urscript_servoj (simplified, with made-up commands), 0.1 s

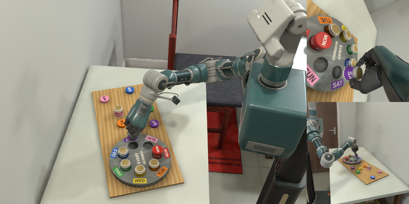R joints 35 38 -44 116 -117 67 131, 481 -19 109, 40 4 -91, -8 100 0, 21, tips 15 22 124, 15 70 125, 7 45 62, -10 43 56, -22 42 51. Torso joints 715. Base. Camera 185 805 1110, 18 -70 -69, -96 -26 1
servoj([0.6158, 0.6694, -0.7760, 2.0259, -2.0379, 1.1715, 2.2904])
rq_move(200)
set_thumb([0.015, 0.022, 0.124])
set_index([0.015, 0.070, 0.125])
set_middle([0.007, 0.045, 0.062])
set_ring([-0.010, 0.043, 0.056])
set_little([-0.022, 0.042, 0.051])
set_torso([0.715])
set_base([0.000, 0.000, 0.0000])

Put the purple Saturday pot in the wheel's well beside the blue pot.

servoj([0.6156, 0.6672, -0.7769, 2.0308, -2.0405, 1.1740, 2.2976])
rq_move(241)
set_thumb([0.016, 0.031, 0.123])
set_index([0.016, 0.061, 0.123])
set_middle([0.007, 0.045, 0.063])
set_ring([-0.010, 0.042, 0.056])
set_little([-0.021, 0.042, 0.051])
